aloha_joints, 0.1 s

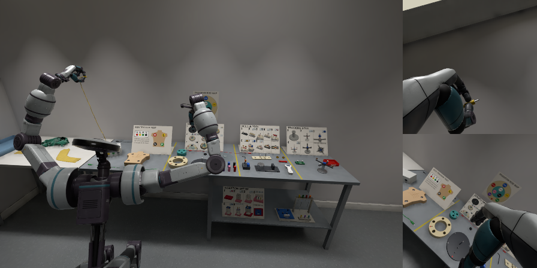R joints 56 100 34 101 103 -104 17, 473 -565 462, 0 0 -100, 100 0 0, 119, tips 21 -13 152, 30 130 154, 6 130 155. L joints 152 48 -46 90 67 -63 39, 709 242 799, 78 -44 -45, -50 0 -86, 0, tips 25 -44 133, 27 -69 136, 9 -56 79. Torso joints 285. Base. Camera -891 -472 949, 92 -11 -38, -11 -99 1
[2.661, 0.833, -0.807, 1.578, 1.172, -1.093, 0.689, 0.00, 0.025, -0.044, 0.133, 0.027, -0.069, 0.136, 0.009, -0.056, 0.079, 0.974, 1.752, 0.588, 1.761, 1.803, -1.808, 0.298, 1.00, 0.021, -0.013, 0.152, 0.030, 0.130, 0.154, 0.006, 0.130, 0.155, 0.285, 0.000, 0.000, 0.000]

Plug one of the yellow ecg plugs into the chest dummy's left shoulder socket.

[2.661, 0.833, -0.807, 1.578, 1.172, -1.093, 0.688, 0.00, 0.026, -0.050, 0.130, 0.028, -0.062, 0.132, 0.009, -0.056, 0.079, 0.974, 1.752, 0.588, 1.761, 1.802, -1.808, 0.298, 1.00, 0.021, -0.013, 0.152, 0.030, 0.130, 0.154, 0.006, 0.130, 0.155, 0.285, 0.002, 0.011, 0.001]
